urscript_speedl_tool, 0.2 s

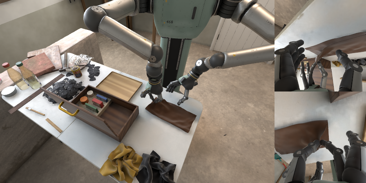R 71 661 529, 5 100 2, -74 2 67, 0, tips 0 -10 146, 23 77 145, 0 6 149, -23 78 145. L 195 680 569, -54 81 -21, 35 -1 -94, 90, tips 0 54 145, 23 -53 147, 0 -53 147, -23 -53 147. Base. Camera 729, -3 74 67, 100 4 0

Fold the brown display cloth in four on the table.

speedl(in_tool([-0.015, 0.011, 0.027, -0.43, -0.21, 0.21]), a=5) # right
rq_move(255) # right
set_thumb([0.000, 0.000, 0.000]) # right
set_index([0.000, 0.000, 0.000]) # right
set_middle([0.000, 0.000, 0.000]) # right
set_ring([0.000, 0.000, 0.000]) # right
speedl(in_tool([0.000, 0.000, 0.000, 0.00, 0.00, 0.00]), a=5) # left
rq_move(73) # left
set_thumb([0.000, 0.000, 0.000]) # left
set_index([0.000, 0.000, 0.000]) # left
set_middle([0.000, 0.000, 0.000]) # left
set_ring([0.000, 0.000, 0.000]) # left
set_base([0.000, 0.000, 0.00])
